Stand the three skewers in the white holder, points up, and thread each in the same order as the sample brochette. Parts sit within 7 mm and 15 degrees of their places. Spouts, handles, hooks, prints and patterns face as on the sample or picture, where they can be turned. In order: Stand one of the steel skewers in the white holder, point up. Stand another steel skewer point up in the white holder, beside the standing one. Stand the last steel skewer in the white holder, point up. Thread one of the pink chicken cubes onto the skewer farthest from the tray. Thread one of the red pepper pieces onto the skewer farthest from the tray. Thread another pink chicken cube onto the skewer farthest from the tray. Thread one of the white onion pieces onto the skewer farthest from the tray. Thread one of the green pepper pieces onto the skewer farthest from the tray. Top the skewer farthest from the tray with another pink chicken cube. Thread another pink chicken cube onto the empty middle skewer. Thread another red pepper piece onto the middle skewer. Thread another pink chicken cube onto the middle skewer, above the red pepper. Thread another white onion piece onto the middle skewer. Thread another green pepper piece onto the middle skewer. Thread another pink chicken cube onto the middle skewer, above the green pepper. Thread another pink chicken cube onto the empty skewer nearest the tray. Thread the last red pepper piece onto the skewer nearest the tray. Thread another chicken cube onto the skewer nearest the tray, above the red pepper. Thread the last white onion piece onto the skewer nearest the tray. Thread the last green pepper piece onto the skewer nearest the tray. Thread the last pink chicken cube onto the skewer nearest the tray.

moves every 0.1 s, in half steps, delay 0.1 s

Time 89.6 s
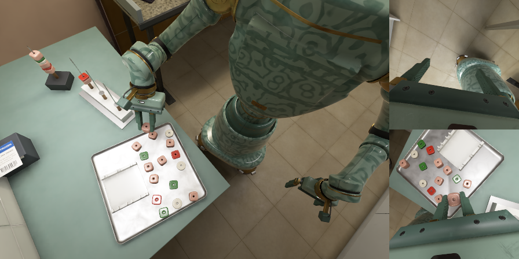C565 R465634315494589456401501516027e471629395 L615686270500600500415500552110e670634316

R449462592500520500500e483458588
R445464590500522500500e491460582
R442464587503522501500e498464573
R436462581503522501500e501466558
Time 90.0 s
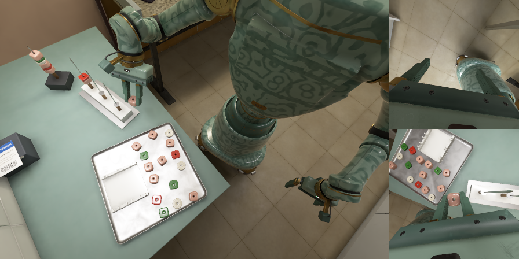C565 R453626335487589457405501531027e468621414 L615686270500600500415500553110e670634316

R430460577502522499500e500468547
R422462568500522500500
R416462560501522502500
R410462552503522501500
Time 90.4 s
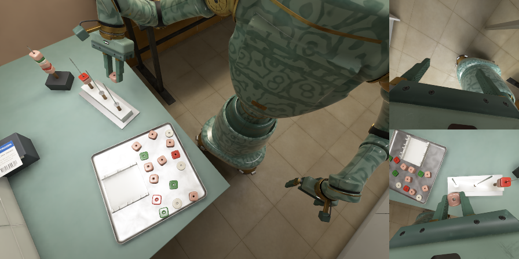C565 R438618350481590460411501546027e468615424 L615686270500600500415500552110e670634316

R407460546500522500500e478468500
R417466536501518502500e478476493
R433474528501514502500
R461484516
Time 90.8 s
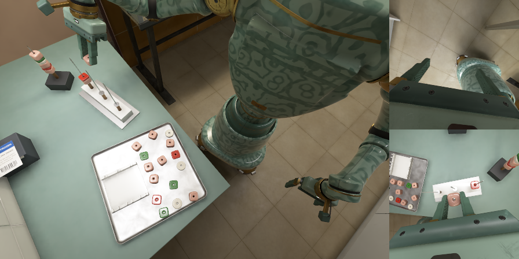C565 R418609360475590464419501559027e463607425 L615686270500600500415500553110e670634316

R488492506501504502500
hold
hold
R478504505500500500492
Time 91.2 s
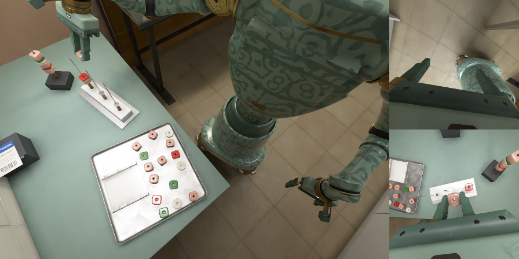C565 R416608361474590465420500560027e462606425 L615686270500600500415500553110e670634316

R454506511
R443504512
R445502511
R457502509
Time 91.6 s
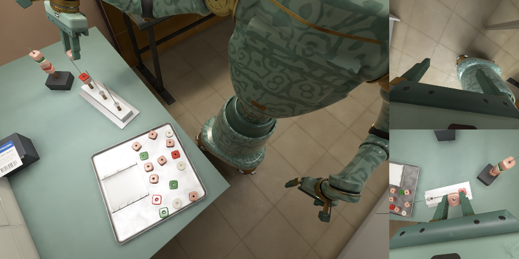C565 R406610363474590465420501560027e460605422 L615686270500600500415500553110e670634316

R476508506e499512480
R490520503
R498530501
R500546500
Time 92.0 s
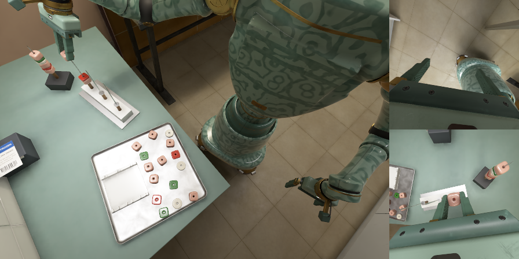C565 R401613363473590465420500560027e460609418 L615686270500600500415500552110e670634316

R500570500
R497594499
R497602499e541568465
R500592500
